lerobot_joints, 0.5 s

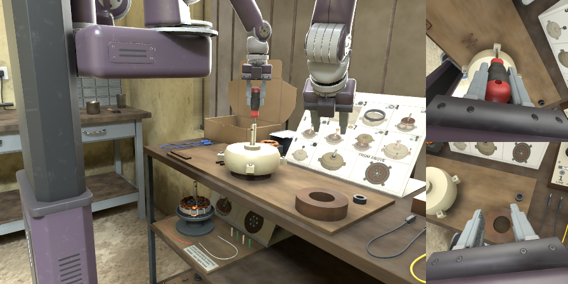R joints 40 34 37 115 120 43 -9, 388 -293 221, 58 28 -76, 45 -89 2, 46. L joints -15 41 29 74 1 36 -121, 495 66 231, -1 -1 -100, 70 -71 0, 32. Torso joints 889. Base. Camera -242 -705 352, 57 78 -24, 81 -59 1
{"right_j1.pos": 40.2, "right_j2.pos": 33.8, "right_j3.pos": 36.9, "right_j4.pos": 115.1, "right_j5.pos": 119.9, "right_j6.pos": 43.1, "right_j7.pos": -9.2, "right_grip.pos": 49, "left_j1.pos": -15.5, "left_j2.pos": 41.1, "left_j3.pos": 28.9, "left_j4.pos": 74.1, "left_j5.pos": 0.8, "left_j6.pos": 36.3, "left_j7.pos": -120.9, "left_grip.pos": 34, "t1.pos": 889.3, "forward.pos": 0.0, "left.pos": 0.0, "turn_left.pos": 0.0}

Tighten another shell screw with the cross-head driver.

{"right_j1.pos": 40.3, "right_j2.pos": 33.8, "right_j3.pos": 36.9, "right_j4.pos": 115.1, "right_j5.pos": 119.9, "right_j6.pos": 43.2, "right_j7.pos": -9.3, "right_grip.pos": 49, "left_j1.pos": -15.6, "left_j2.pos": 39.7, "left_j3.pos": 29.3, "left_j4.pos": 75.4, "left_j5.pos": 0.2, "left_j6.pos": 35.3, "left_j7.pos": -65.0, "left_grip.pos": 24, "t1.pos": 889.5, "forward.pos": 0.1, "left.pos": 0.1, "turn_left.pos": 0.0}
